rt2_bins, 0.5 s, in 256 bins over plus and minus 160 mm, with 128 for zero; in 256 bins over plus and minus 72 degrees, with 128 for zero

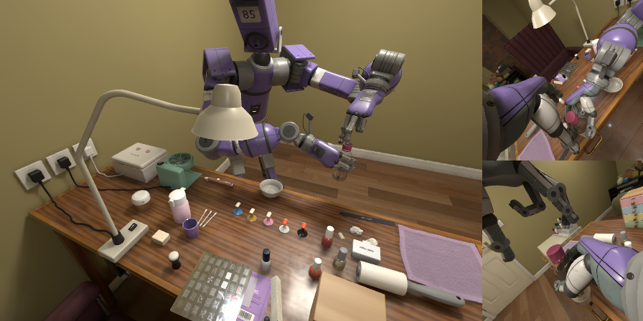R 562 127 177, 11 88 -46, 99 -13 -1, 22, tips 15 26 123, 23 60 124, 4 67 124, -10 44 55. L 559 111 276, 0 0 -100, -43 90 1, 93, tips 15 10 124, 22 -102 125, 5 -94 126, -10 -40 66. Camera 1048 -423 590, -80 27 -53, 33 94 -2

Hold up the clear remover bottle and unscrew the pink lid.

0 128 128 128 128 128 128 235 128 128 128 128 128 128 128 128 128 128 128 128 128 128 128 128 128 128 0 128 128 128 128 128 128 128 126 129 128 128 128
